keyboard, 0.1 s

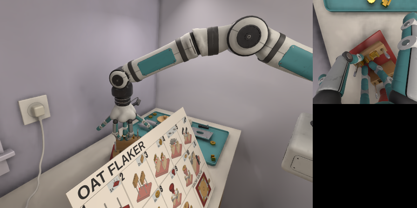R -118 387 632, 0 100 8, 9 8 -99, 21, tips 0 -19 147, 112 -36 130, 11 15 146, -11 15 146, -111 -36 131. Base. Camera 1259, 1 36 93, 100 -4 0

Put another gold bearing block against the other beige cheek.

> a1 r11 s1 x1
